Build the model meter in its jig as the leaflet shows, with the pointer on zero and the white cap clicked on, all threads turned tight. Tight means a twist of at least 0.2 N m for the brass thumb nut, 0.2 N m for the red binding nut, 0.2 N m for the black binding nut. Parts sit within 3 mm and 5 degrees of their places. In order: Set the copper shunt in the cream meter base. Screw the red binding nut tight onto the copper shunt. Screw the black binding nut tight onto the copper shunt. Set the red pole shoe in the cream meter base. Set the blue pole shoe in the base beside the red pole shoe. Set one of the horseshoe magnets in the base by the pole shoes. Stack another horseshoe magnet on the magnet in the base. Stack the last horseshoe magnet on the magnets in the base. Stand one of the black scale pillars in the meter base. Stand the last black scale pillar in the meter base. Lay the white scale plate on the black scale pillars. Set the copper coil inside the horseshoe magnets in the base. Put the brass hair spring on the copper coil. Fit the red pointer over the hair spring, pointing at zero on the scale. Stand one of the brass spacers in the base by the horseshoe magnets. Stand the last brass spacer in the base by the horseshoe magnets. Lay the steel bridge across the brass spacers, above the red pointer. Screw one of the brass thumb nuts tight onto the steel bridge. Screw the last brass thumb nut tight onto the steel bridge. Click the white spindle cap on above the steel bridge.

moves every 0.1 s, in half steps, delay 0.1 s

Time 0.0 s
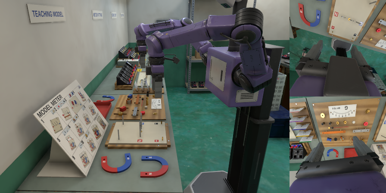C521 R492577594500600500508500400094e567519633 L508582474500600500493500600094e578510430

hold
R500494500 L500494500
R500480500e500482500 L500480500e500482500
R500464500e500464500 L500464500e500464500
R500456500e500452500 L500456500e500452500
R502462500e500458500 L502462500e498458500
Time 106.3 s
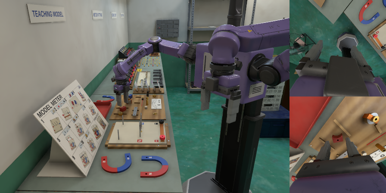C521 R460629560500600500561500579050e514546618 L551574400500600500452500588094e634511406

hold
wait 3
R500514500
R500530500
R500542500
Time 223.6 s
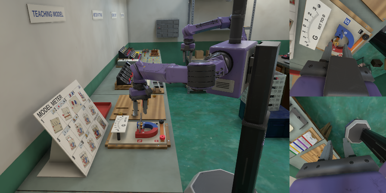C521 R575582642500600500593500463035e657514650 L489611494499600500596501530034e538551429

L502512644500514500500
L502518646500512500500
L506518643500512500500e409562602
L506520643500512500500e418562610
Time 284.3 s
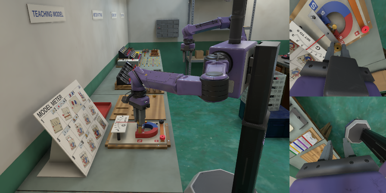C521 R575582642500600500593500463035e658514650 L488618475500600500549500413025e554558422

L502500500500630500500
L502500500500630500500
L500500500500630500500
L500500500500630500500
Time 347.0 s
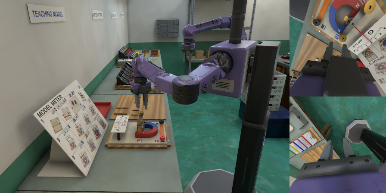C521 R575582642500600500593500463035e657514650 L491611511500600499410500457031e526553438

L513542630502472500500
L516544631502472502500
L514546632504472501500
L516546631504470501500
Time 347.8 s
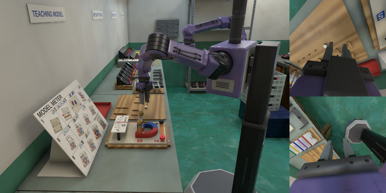C521 R575582642500600500593500463035e657514650 L495625554500600499429499430031e508531484

L508540566502486502500
L504528534502492502500
hold
hold
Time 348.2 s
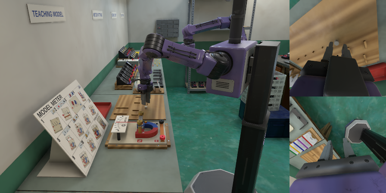C521 R575582642500600500593500463035e657514650 L497631565500600499435499424031e507533494

hold
hold
hold
L500500500
hold
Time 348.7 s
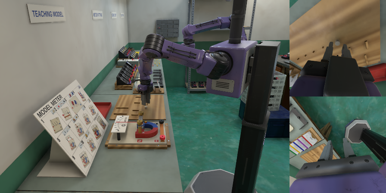C521 R575582642500600500593500463035e657514650 L496632565500600500435500424031e507533494

hold
L500514500
L500526500
L500538500
L500538500
L500530500
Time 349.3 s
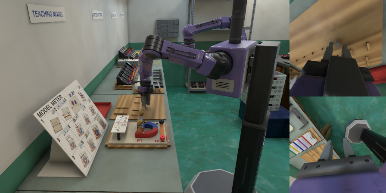C521 R575582642500600500593500463035e657514650 L496636565500600499435500424031e506535496

L500518500
L500508500
hold
hold
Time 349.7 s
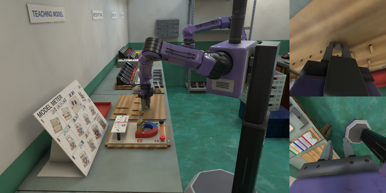C521 R575582642500600500593500463035e657514650 L496639565500600500435500424031e506536497

L500500500502500500469
hold
hold
hold
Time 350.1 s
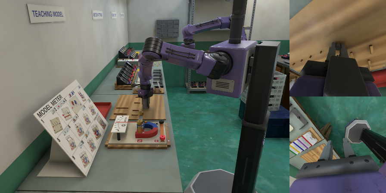C521 R575582642500600500593500463035e657514650 L496639565500600500435500424017e506536496

hold
hold
L500478498
L501456492
L498430466500498500500e508470446
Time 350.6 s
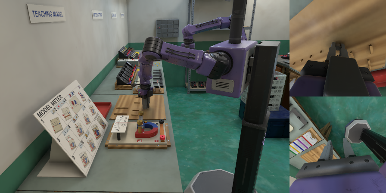C521 R575582642500600500593500463035e657514650 L496636565500600501435500424017e506535495

L494422432498496500500
L490426398498494500500
L486438377498494498500
L486448366500494498500
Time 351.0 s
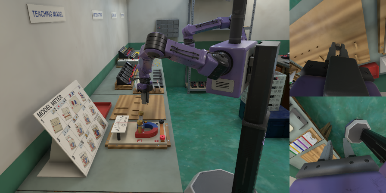C521 R575582642500600500593500463035e657514650 L495624551499600500437500422017e509530478

L488452364500494498500
L488452364498492500500e556544348
L490454364498492500500e566572350
L490456364498492498500e572620359
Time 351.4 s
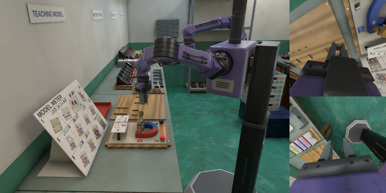C521 R575582642500600500593500463035e657514650 L492616528499600501440500420017e519536451

L490462368e576680379
L491470370498496498500e584704412
L488478364496494499500e589676439
L485492362496492501500
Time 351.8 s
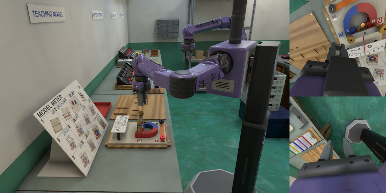C521 R575582642500600500593500463035e658514650 L491610506500600502443502418017e533567433

L487502370496492501500
L491522404
L495538440
L497538472
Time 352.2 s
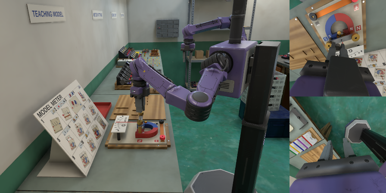C521 R575582642500600500593500463035e658514650 L489612488500600501446501416017e545580430

hold
L500508498
hold
hold
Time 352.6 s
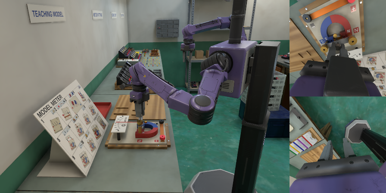C521 R575582642500600500593500463035e658514650 L489615487500600500446500416017e546582430

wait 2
L500504500
L500510500
L500514500
L500516500
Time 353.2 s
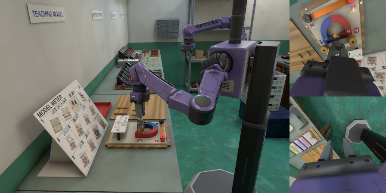C521 R575582642500600500593500463035e657514650 L489616487500600500446500416017e547583430

hold
L500506500
hold
hold
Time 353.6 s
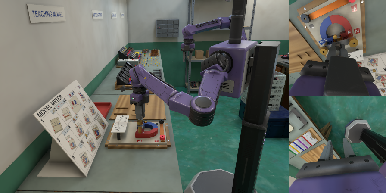C521 R575582642500600500593500463035e658514650 L489618487500600500446500416017e547584430

L500504500
L500508500
L500508500
hold
hold
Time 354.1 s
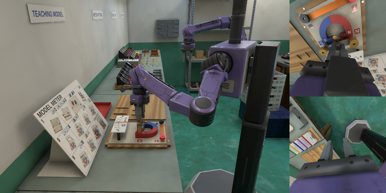C521 R575582642500600500593500463035e658514650 L489619487500600500446500416017e547584430

L500502500500500500511
hold
hold
hold
L502498500
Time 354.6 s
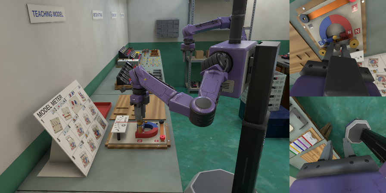C521 R575582642500600500593500463035e658514650 L489619487500600500446500416028e547584430

L502490500
L500482500
L500476500
L500476500
L500482500
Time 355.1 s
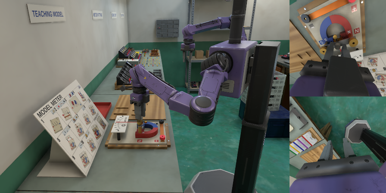C521 R575582642500600500593500463035e657514650 L489616487500600501446500416028e547582430

hold
hold
hold
L500500500500500500472
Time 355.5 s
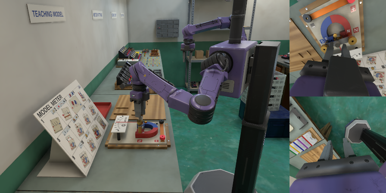C521 R575582642500600500593500463035e657514650 L489614487500600500446500416028e546582430

hold
hold
hold
L500502500
L500510500
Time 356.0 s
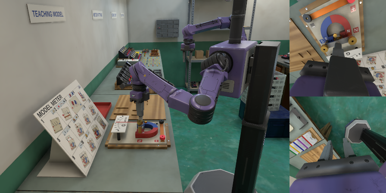C521 R575582642500600500593500463035e658514650 L489615487500600500446500416000e546582430

L500522500e505516505
L500530500e507522507
L500530500e507522507
L502534500e507518507
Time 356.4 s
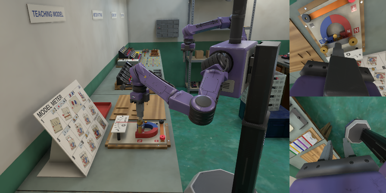C521 R576582642500600500593500463035e657514650 L489616487499600500446499416000e547583430

Le507514505
hold
hold
hold
L500522500
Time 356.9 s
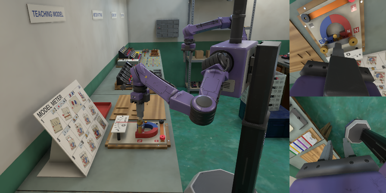C521 R576582642499600500593500463035e657514650 L489616487498600500446499416000e547583430

L500512500
L500502500
L500492500
hold
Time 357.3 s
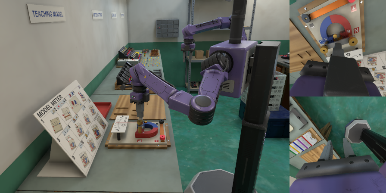C521 R575582642500600500593500463035e657514650 L489616487500600500446500416000e547583430

L500492500500500500528
L502494500
hold
hold
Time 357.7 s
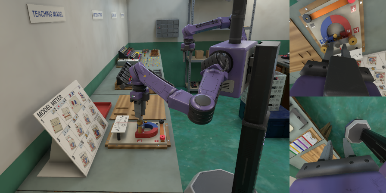C521 R575582642500600500593500463035e658514650 L489615487500600500446500416028e546582430

L500502500
L500508500
L500516500
L500522500
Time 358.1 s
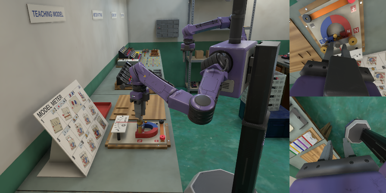C521 R575582642500600500593500463035e657514650 L489616487500600500446500416028e547582430

L500522500
L500516500
Le503512504
hold
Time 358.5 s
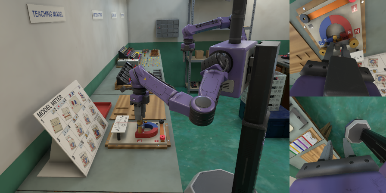C521 R575582642500600500593500463035e657514650 L489619487500600500446500416028e547584430

hold
hold
L500500500500500500472
hold
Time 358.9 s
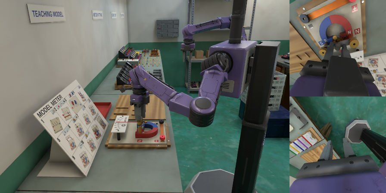C521 R575582642500600500593500463035e657514650 L489619487500600500446500416023e547585431

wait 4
L500498500
hold
hold
L500498500500500500510
hold
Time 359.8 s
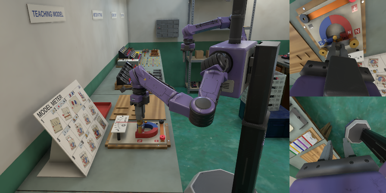C521 R575582642500600500593500463035e657514650 L489619487500600500446500416027e547585431

hold
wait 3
L502480500
L499460496500498500500
L496432478500490500500
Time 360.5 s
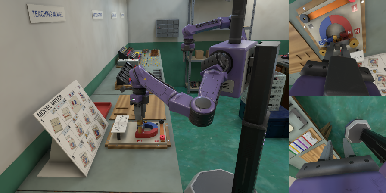C521 R575582642500600500593500463035e657514650 L489617487500600500446500416027e547583430

L493416459500482500533
L487414429500472500500
L484420409500462500500
L481428394500458500500e526456477
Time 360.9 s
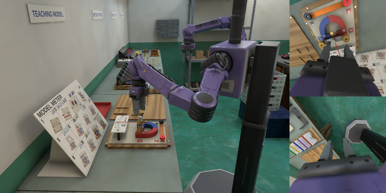C521 R575582642500600500593500463035e657514650 L488604480500600500455500411060e548577427

L480432390500454498500e528444475
L478434392498456498500e528438475
L479436398498458500500e519440482
L483446416498464500500e516450487
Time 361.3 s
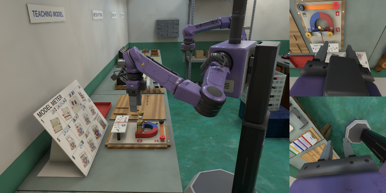C521 R575582642500600500593500463035e657514650 L484592461500600501480501402060e553568423

L488458433498472500500e514456489
L493476461
hold
hold
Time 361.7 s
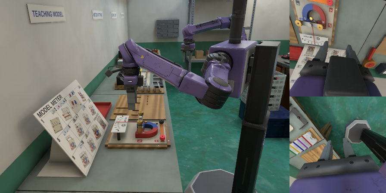C521 R575582642500600500593500463035e658514650 L482586451500600500495500400060e554562422

hold
hold
hold
hold
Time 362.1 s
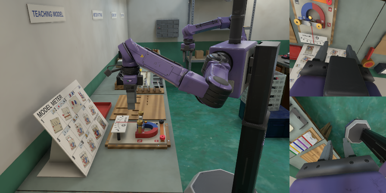C521 R575582642500600500593500463035e658514650 L482586451500600500495500400060e554562422

hold
hold
hold
hold
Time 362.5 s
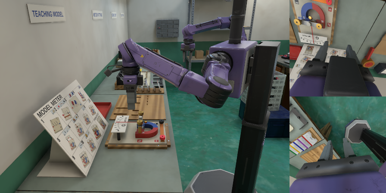C521 R575582642500600500593500463035e658514650 L482586451500600500495500400060e554562422

done
